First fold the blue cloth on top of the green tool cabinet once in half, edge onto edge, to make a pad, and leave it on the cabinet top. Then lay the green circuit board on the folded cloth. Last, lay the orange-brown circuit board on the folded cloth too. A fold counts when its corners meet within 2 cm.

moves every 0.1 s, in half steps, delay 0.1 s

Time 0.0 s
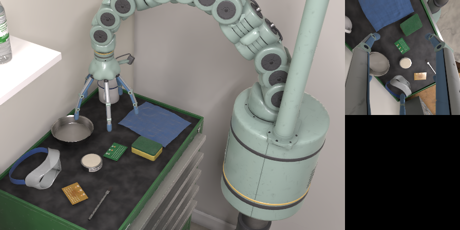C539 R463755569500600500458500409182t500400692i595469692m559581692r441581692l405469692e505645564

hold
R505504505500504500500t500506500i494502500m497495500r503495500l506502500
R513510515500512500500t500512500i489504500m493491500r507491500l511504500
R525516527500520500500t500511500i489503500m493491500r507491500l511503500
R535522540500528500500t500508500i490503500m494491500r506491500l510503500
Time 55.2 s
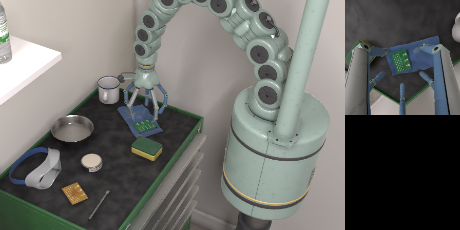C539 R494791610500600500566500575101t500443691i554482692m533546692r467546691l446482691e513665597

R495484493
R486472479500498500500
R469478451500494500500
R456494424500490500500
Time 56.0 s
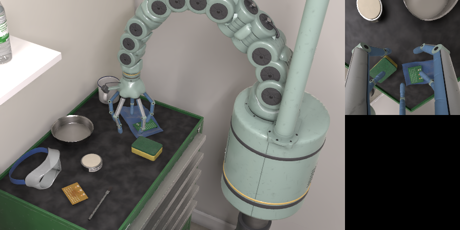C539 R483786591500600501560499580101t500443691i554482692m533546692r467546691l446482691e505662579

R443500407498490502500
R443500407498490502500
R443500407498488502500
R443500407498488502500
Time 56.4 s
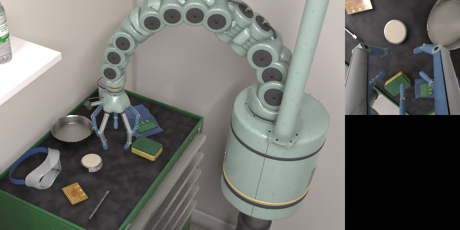C539 R471787571501600501553499585101t500443691i554482692m533546692r467546691l446482691e498664562

R447502408498490500500
R441500407500490502500
R445500407500488502500
R445500407498490502500
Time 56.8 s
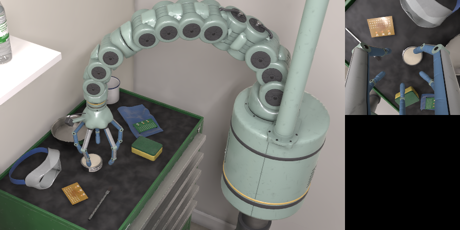C539 R457786548500600501545499589101t500443691i554482692m533546692r467546691l446482691e493669548

R443500407498490502500e472534456
R443504409498490502500
R454522423498490502500
R467542442498492502500
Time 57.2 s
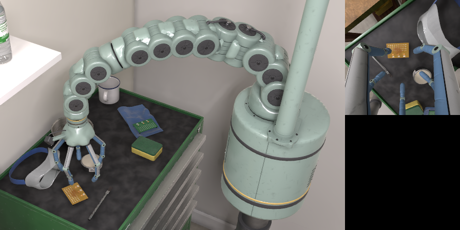C539 R446787530500600501539499592101t500443691i554482692m533546692r467546691l446482691e488677538

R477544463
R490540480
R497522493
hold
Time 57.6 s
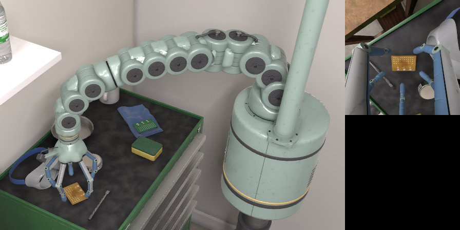C539 R441796521501600500535500593101t500443691i554482692m533546692r467546691l446482691e484690534

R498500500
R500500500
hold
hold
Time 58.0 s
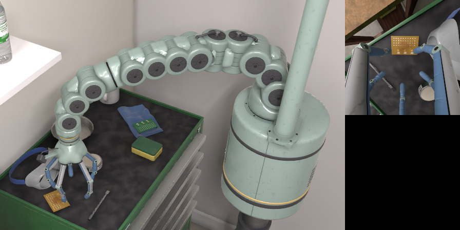C539 R441796521500600500536500593101t500443691i554482692m533546692r467546691l446482691e484691534

hold
R491510496t500505500i496501500m497496500r503496500l504501500
R479520494i494502499m496494499r504494500l507502500
R475524491t500502500i498500500m499499500r501499500l502501500
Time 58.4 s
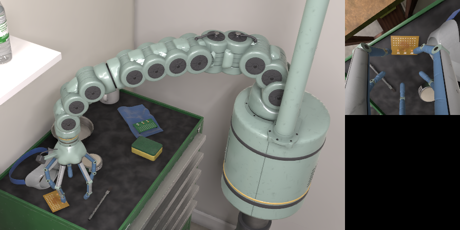C539 R440797521500600500535500594096t500446691i552483692m532544692r468544691l448483691e484692534

R481524494500502498500t500502500i497501500m498498500r502497500l503501500
R486520497t500501500i500500501m500501500r500501500l499500500
R498522500
R507512506i501500500
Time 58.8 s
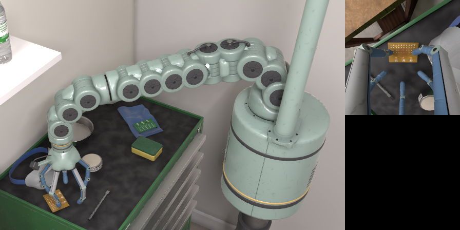C539 R436802520501600500536500593091t500448691i549484692m530542691r470542691l451484691e482704533

R520504512
R529504518
R531502520i498501500
R531502520
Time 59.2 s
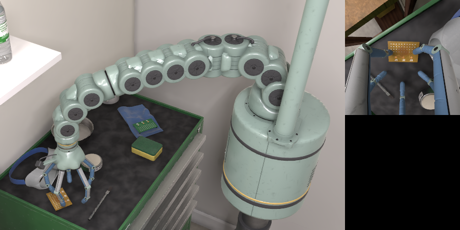C539 R440803522500600500536500593092t500448691i552483691m531542691r469542691l450484691e483698534

R529502520i497501500
R525502515
R522500513
R509486506
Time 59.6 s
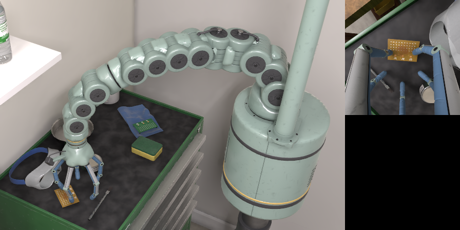C539 R446803526500600500536500593092t500448691i550484691m531542691r469542691l450484691e485692536

R496472497t500497500i502499500m502502500r498502500l497499500
R477474483t500495500i505498500m503504500r497504500l495498500
R458488473i505498500
R456496473
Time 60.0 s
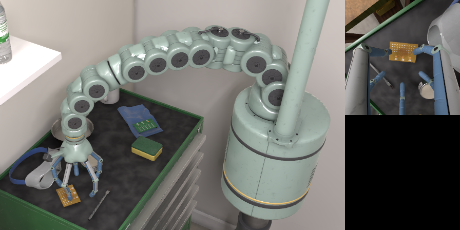C539 R443798524500600500536500593099t500444691i552483691m533545691r467545691l447483691e485689536

R466498479
R480498488
hold
hold
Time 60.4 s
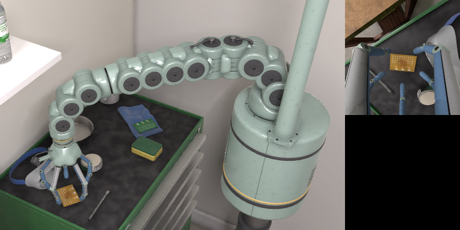C539 R437798520501600500536500593101t500443691i554482691m533546691r467546691l445482691e482698534

hold
R496508499500508500500l501500500
R493516496500514500500
R493522496500514500500
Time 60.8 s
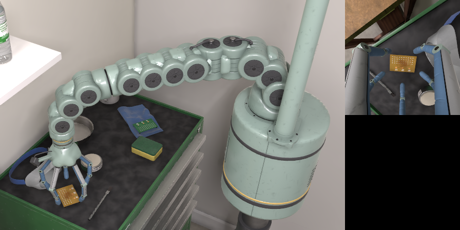C539 R437799520501600500540500592101t500443691i554482691m533546691r467546691l446482691e482699533

R494522499500510502500
R496522499
R500520500
R500514500
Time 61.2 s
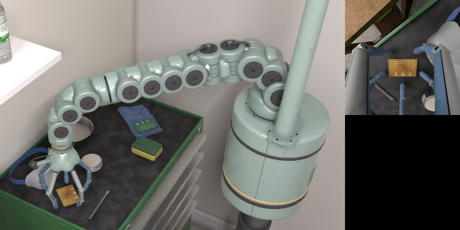C539 R436804520500600500545500589101t500443691i554482691m533546691r467546691l446482691e482705533

hold
hold
Rt500503500i497501500m498498500r502498500l503501500
Rt500509500i492503500m495493500r505493500l508503500
Rt500512500i488504500m493490500r507490500l512504500
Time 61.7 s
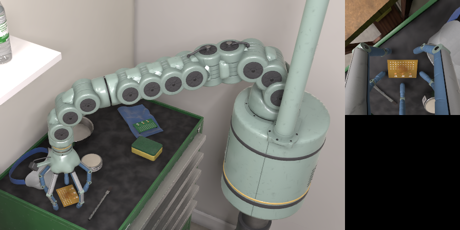C539 R435805520500600500545500589101t500443691i554483691m533546691r467546691l446482691e482706533

Rt500512500i489504500m493490500r507490500l511504500
Rt500512500i489504500m493491500r507491500l511504500
Rt500511500i489504500m500501500r507491500l499500500
Rt500511500i489504500r507491500
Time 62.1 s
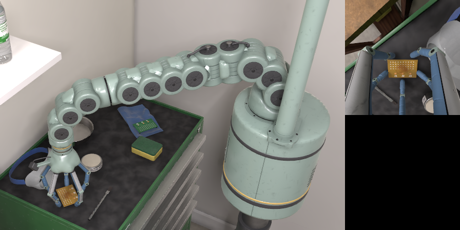C539 R435805520500600500545500589074t500460691i540487691m528538691r475534691l455485692e482706533

Rt500500501i496501500m499499500r503496500l501500500
Rt500502499i497501499m493491499r503496499l510503499
Rt500507497i491503497m489485497r507491497l515505498
Rt500511496i487505496m488483496r509488496l517506497
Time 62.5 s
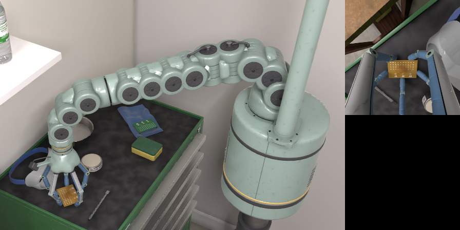C539 R435805520500600500545500589067t500465692i533489692m528539691r478530692l455485691e482706533

Rr510487496l517506497
Rt500508498i489504497r510487496l518506497
Ri490504497m489486497r510488496
Ri490505497m489486497r510488496l517507497
Ri490505497m489486497r510488496l517507496
Ri490505497m489486497r510488496l517507496
Ri490505497m488486497r510488496l517507496
Ri491505497m488486497r510488496l517507497
Ri491505497m488487497r510488496l517508497
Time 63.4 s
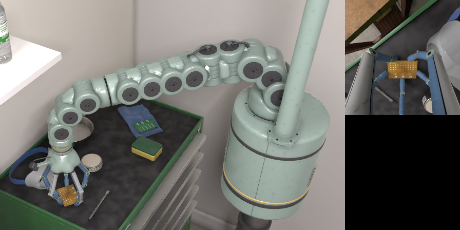C539 R436805520500600500545500589064t500468690i531490690m527537691r478530691l456486691e482706533

Ri491506498m488487497r510488496l517508497
Ri491506498m488487497r510488496l517508497
Ri491506498m488487497r511488496l516508497
Ri491506497m488487497r511488496l516509497
Rt500507498i491506497m487487497r511488496l516509497
Ri491506498m487487497r511488496l516509497
Ri491506498m487487497r511488496l516509497
R500500500t500506499i492507498m487487497r511488496l516509497
R500492500i491507497m487487497r511488496l516509497
R500482500i492507497m487487497r512487495l516509497
R502468500i492507497m487487497r512487495l516509497
R500458500i492507498m487487497r512487496l516509497
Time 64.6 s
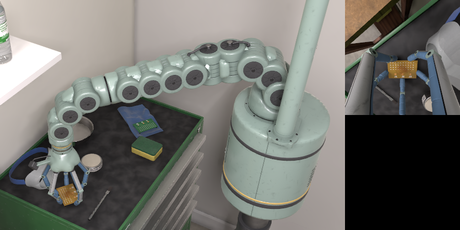C539 R435803520500600500545500589064t500467691i531490690m527537691r479529691l456486691e482704533

R498458500i492507498m487487497r511488496l516509497
R500468500i492507498m487487497r511488496l516509497
R500484502i492507498m487487497r512488496l516509497
R500494502i492507498m487487497r512488496l515510497
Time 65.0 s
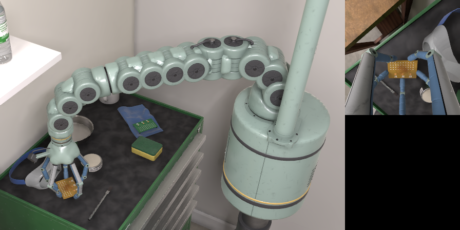C539 R436795520500600500545500589064t500467691i531490691m527537691r479529691l456486691e482696533

Ri492507498m487487497r512488496l515510497
Ri492507498m487487497r512488496l515510497
R500496500t500506499i492508498m487487497r512488496l515510497
R501482506500498500500i492508498m487487497r512488496l515510497
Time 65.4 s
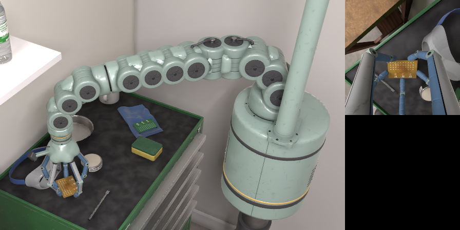C539 R436794520500600500545500589064t500467691i531490691m527537691r479529691l456486691e482696533

R505468515500494500500i492508498m486487497r512488496l515510497
R517462536500484498500i492508497m486487497r512488495l515510497
R527470557500474498500i492508497m486487497r512488495l515510497
R532482574500468500500i492508497m486487497r512488496l515510497
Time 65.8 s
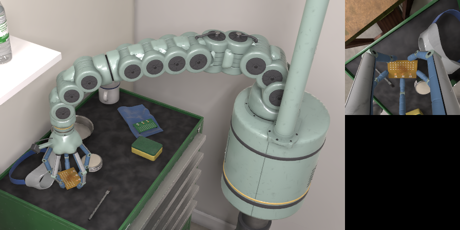C539 R438788525500600500537500593064t500467691i531490691m527537691r479529691l456486691e483688535

R537494581500466500500i492508497m486487497r512489496l515510497
R536498583500464500500t500505498i493508498m486487497r512489496l515510497
R536500583500464498500i493508498m486487497r512489496l515510497
R537500581500464498500i493508498m486488497r512488496l515510497
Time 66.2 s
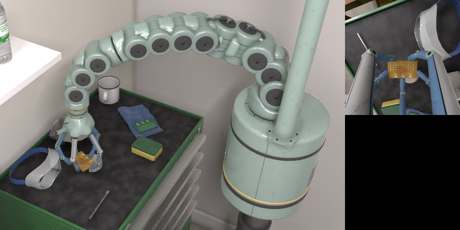C539 R446787543499600500512500599064t500467691i531490691m527537691r479529691l456486691e487677545

R539500581500464498500i493508498m486488497r513488496l515510497
R536496583502464500500t500505499i493508498m486487497r513488496l514511497
R539500581500464498500i493508498m486487497r512488496l514510497
R535500580500464498500i493508498m486488497r513489496l514510497
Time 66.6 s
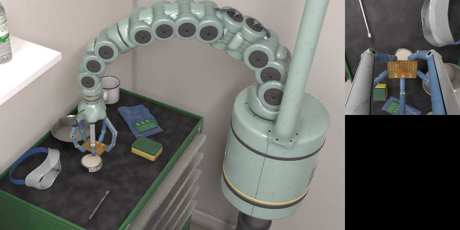C539 R454787560499600500486500599065t500467691i532490691m527537691r479529691l456486691e491672556

R536500583500464498500i493508498m486488497r513488496l514510497
R537498581502464500500i492508498m486487497r513488496l514510497
R539500581502464500500i492508498m486487497r513488496l514510497
R539500581502462498500i492508497m486488497r513489496l514510497
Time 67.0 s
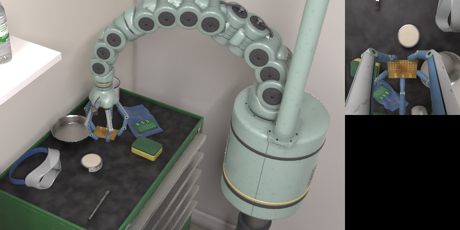C539 R462787578500600500460500592065t500466691i532490691m527537691r479529691l456486691e495669568

R536500583500464498500i492508497m486488497r513489496l514510497
R536500583500464498500i492508497m485488497r513489496l514510497
R539500581500464498500i493508498m485488497r513489496l514510497
R539498581502464500500i493508498m485488497r513489496l514510497
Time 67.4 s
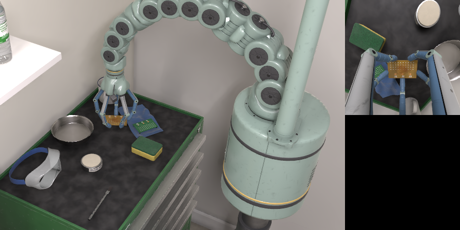C539 R470787596500600499437501577065t500467691i531490691m527537691r479529691l456486691e499667581

R539498581502464500500i493508498m485488497r513489496l514510497
R536500583502464498500i492508498m485488497r513489496l514510497
R534504582500464498500i492508498m485488497r513489496l514510497
R534518574500466500500i492508498m485488497r513489496l514510497
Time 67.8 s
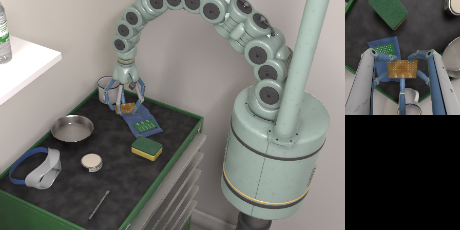C539 R478787613500600500418500558065t500467691i532490691m527537691r479529691l456486691e505667595

R532534564502472500500i492508498m485488497r514489496l514510497
R522548543502480500500i492508497m485488497r514489496l514510497
R509554526502488500500i492508497m485488497r514489496l514510497
R503544515502494500500i492508497m485488497r514489496l514510497
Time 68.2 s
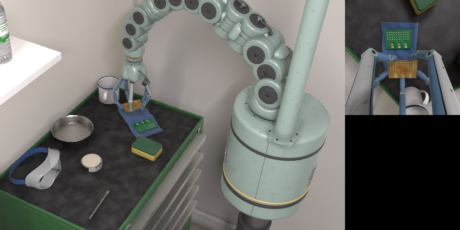C539 R484795625500600499409501542064t500467691i531490691m527537691r479529691l456486691e509673606

R501532504i493508498m485488497r513490496l514510497
R500526500i493508498m485488497r514490496l514510497
R500522498t500504499i494506498m488491498r510492497l511508498
R500514500t500501499i498502499m496497499r504497499l504503499
